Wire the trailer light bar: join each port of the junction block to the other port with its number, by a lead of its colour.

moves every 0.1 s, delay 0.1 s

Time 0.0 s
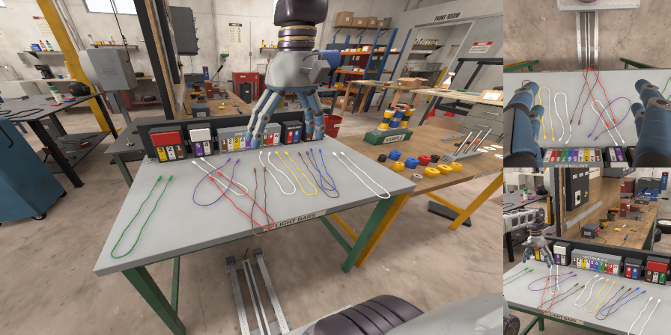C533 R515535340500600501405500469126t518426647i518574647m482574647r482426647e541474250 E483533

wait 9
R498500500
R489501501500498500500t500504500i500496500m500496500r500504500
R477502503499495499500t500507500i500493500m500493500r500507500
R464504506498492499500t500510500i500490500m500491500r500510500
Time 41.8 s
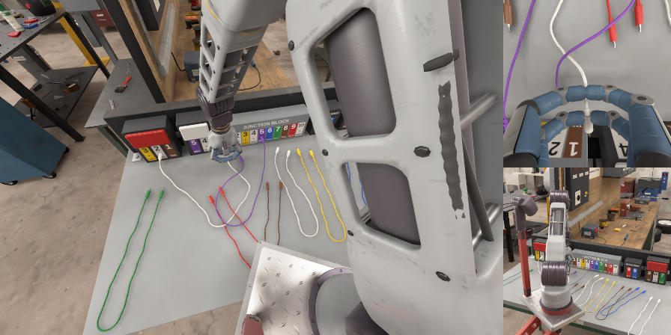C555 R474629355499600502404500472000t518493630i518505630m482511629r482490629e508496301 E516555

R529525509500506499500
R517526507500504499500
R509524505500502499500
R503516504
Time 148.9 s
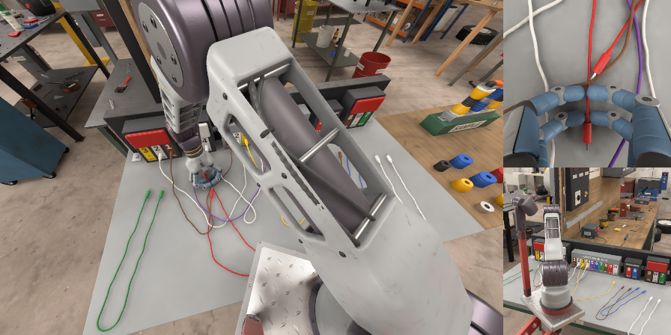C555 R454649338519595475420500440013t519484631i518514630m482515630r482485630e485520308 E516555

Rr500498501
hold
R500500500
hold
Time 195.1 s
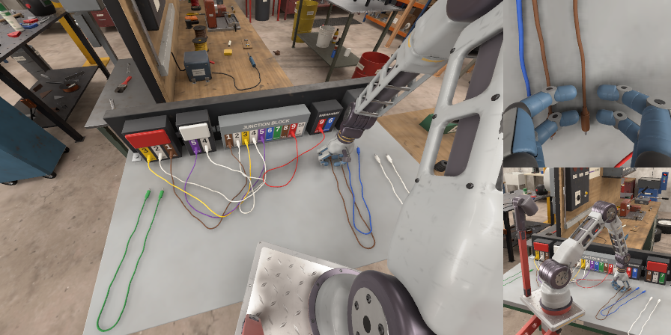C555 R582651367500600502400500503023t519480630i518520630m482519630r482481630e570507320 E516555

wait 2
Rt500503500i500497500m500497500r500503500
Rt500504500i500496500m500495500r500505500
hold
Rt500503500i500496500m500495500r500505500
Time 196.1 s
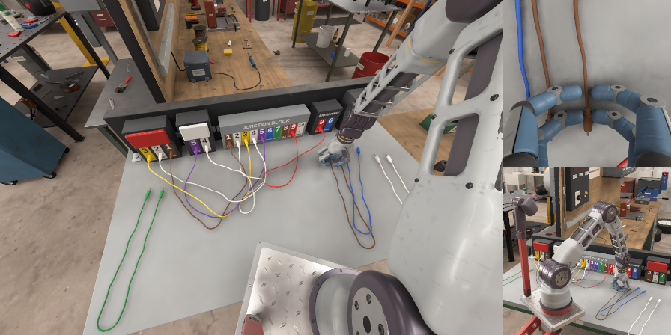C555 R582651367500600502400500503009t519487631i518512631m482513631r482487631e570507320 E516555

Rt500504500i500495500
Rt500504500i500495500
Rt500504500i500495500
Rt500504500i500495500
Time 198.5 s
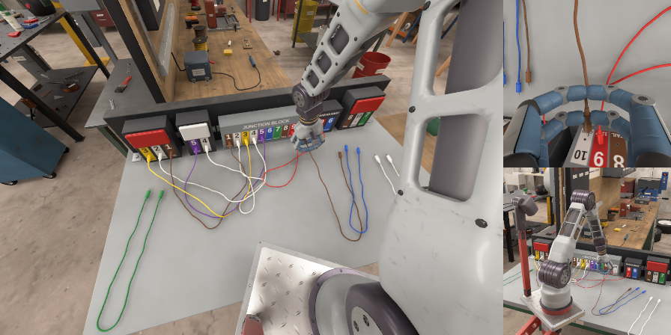C555 R548631370527596507405528485000t519494630i518506630m482510629r482489629e538494311 E516555

R477527506501496494500
R488524504501497496500
R494516503
R498508502
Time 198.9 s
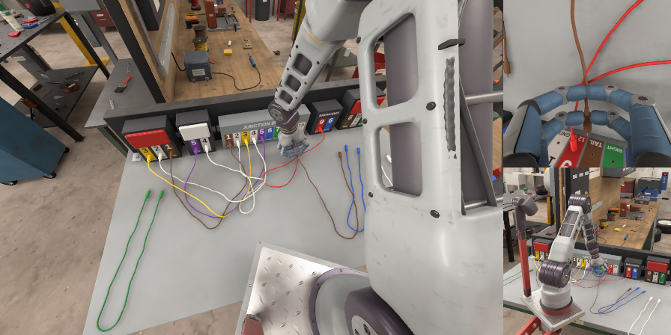C555 R541640372533594510408534481000t519494630i518506630m482510629r482489629e531502318 E516555

R500502500500500500500
hold
hold
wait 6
R498500510
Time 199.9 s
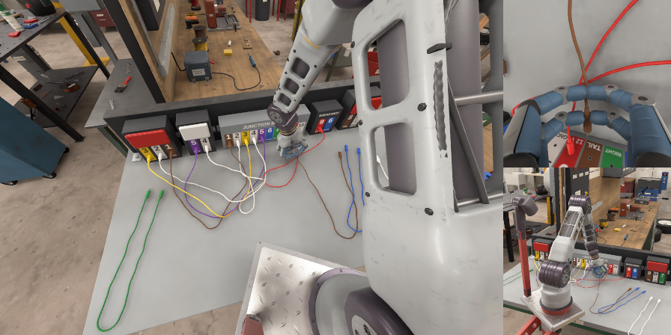C555 R541641372533594510408534481000t519494630i518505630m482510629r482489629e531502318 E516555

R496500520499500500500
R494501525
R494501524
R495501521
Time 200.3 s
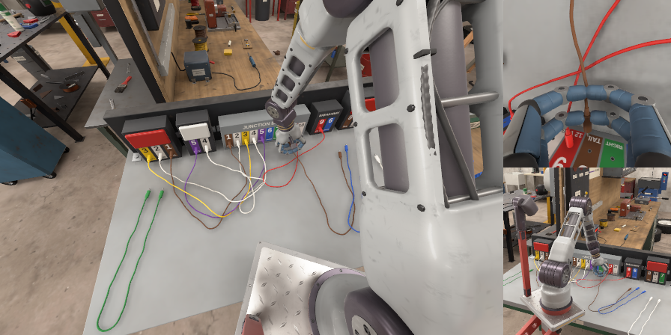C555 R540641378533594509408534481000t519494630i518505630m482510629r482489629e531505320 E516555

R497500517
R498500511
R499500507
R499500505
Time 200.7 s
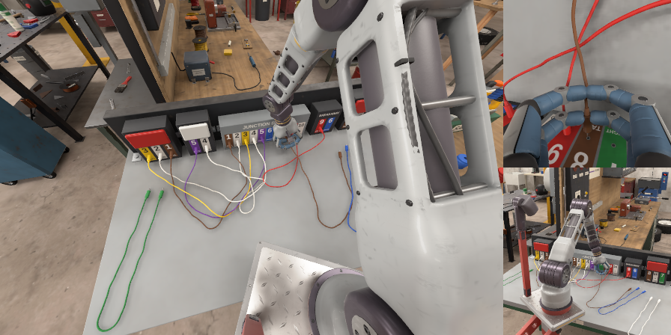C555 R538641385533594509408534481000t519494630i518505630m482510629r482489629e530509323 E516555

R499500505
R499500505
R499500505
R499500504
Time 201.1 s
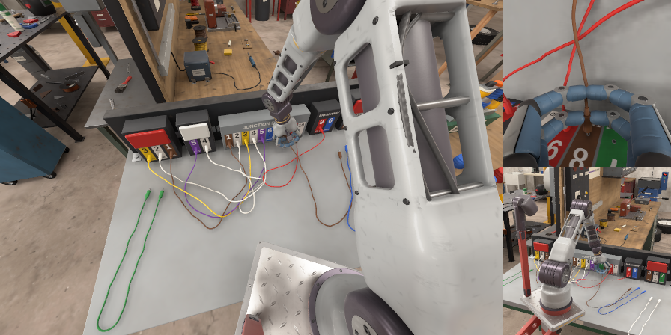C555 R538641387533594509408534481000t519494630i518505630m482510629r482489629e530510324 E516555

Rm500474481
hold
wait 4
R499499503
R499499506
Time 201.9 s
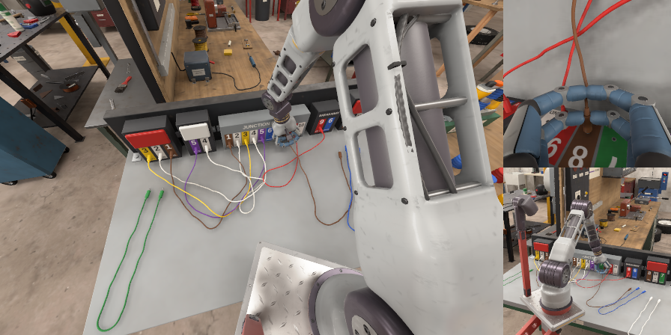C555 R537641388533594509408534481000t519494630i518505630m482510629r482489629e530510324 E516555

R498499508
R498499509
R498499508
R498499508
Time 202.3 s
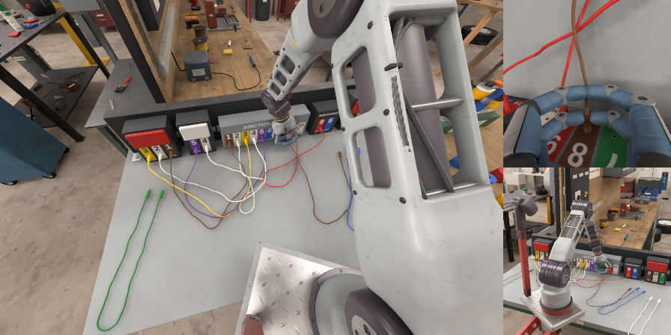C555 R537641389533594508408534481000t519494630i518505630m482510629r482489629e530511325 E516555

hold
hold
R499499504
R500499501
R500500499
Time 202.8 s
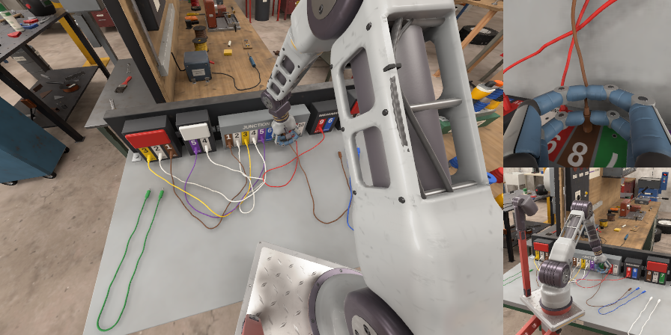C555 R537641389533594509408534481000t519494630i518505630m482510629r482489629e530511325 E516555

R500500498
R500500498
hold
hold
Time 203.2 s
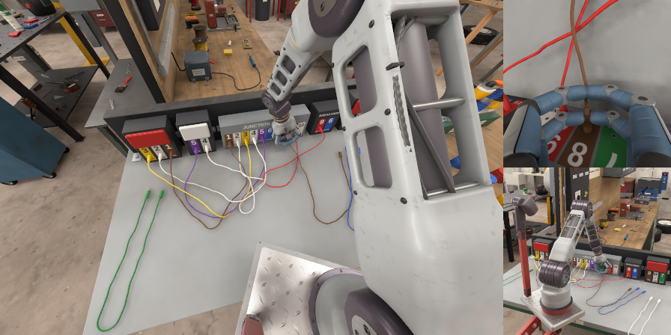C555 R537641389533594509408534481000t519494630i518505630m482510629r482489629e530510324 E516555

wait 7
R500500499t500512490i500481484m500480486r500520486
R500499500t500499497i500497495m500495496r500506496
R500498499t500489501i500511501m500507501r500494501
R499496498t500487501i500515501m500509501r500492501
R498493497t500488502i500515502m500510502r500491502
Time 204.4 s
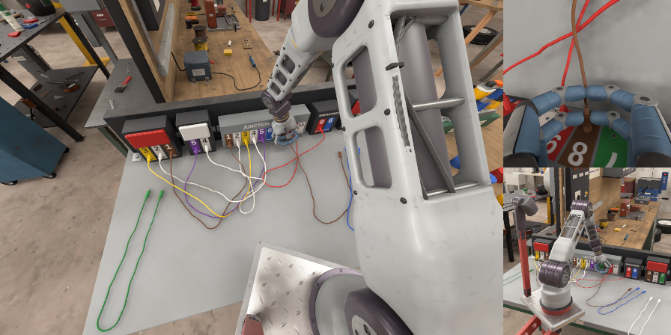C555 R537641389533594509408534481006t519487629i518510629m482513629r482487629e530510324 E516555

R497489496t500495501i500507501m500505501r500495501
R498485495t500499500
R501482493t500501500i500499500r500501500
R506481491500501500500t500501500m500499500r500501500
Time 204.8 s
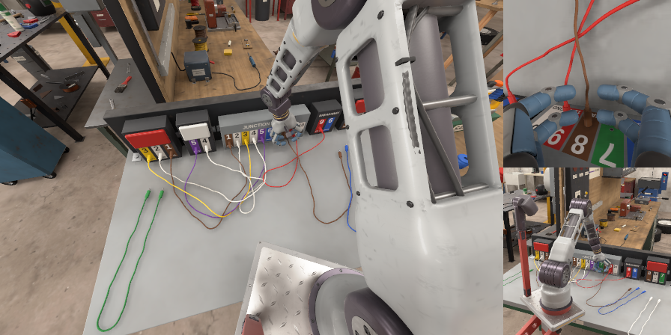C555 R536636387533594509408534481024t519480631i518520631m482520631r482480631e530506321 E516555

R515483490500503502500
R524486490500505504500
R534491492500506505500
R538495495500507505500
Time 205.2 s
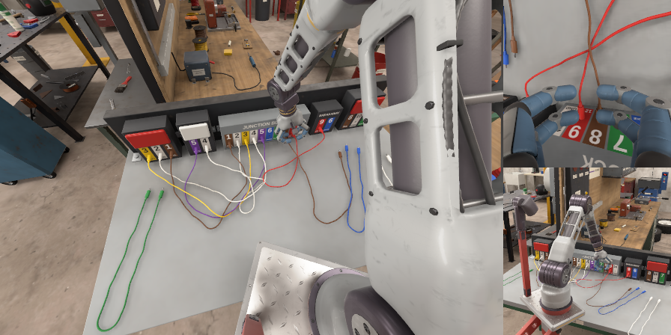C555 R543629383530595508406531486023t519480631i518519631m482519631r482481631e536499316 E516555

R543497499500508506500
R547498501500509506500
R552498505500509507500
R555499508500510507500
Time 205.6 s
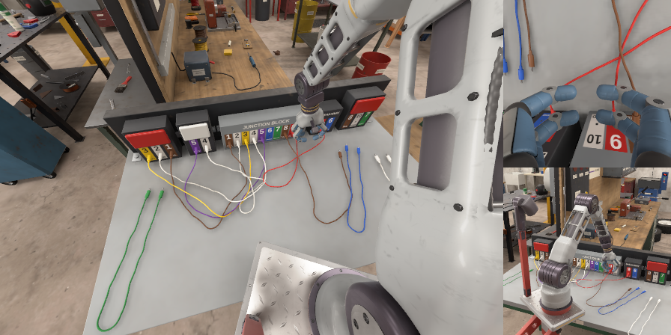C555 R558628382524597505403524495023t519480631i518519631m482519631r482481631e546498316 E516555

R558501509500511508500
R559504509501511508500
R559507509501511508500
R556510507500510508500
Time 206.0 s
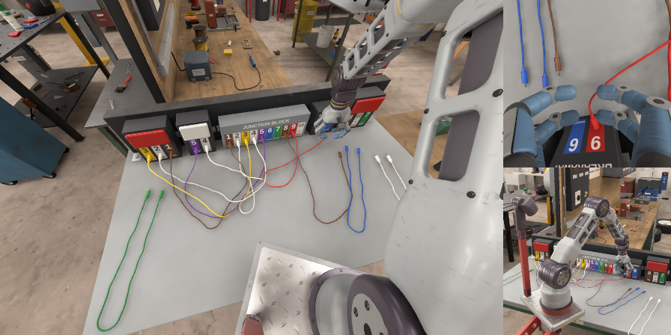C555 R584629386512599503401512511023t519480631i518519631m482519631r482481631e566503318 E516555

R550512505500509507500
R542512503501508506500
R532510502501506504500
R524508501500505503500
